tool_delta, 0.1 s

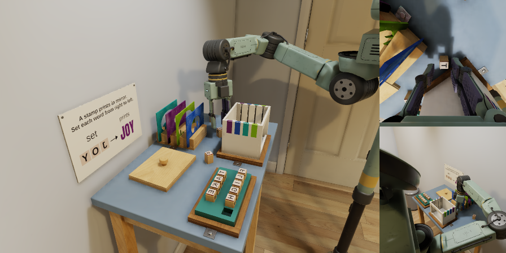R 94 363 775, 5 99 -11, 93 0 38, 34. Base. Camera 420, -1 44 90, 100 3 0

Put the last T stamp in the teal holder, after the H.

R502499513500500499500 B500500500
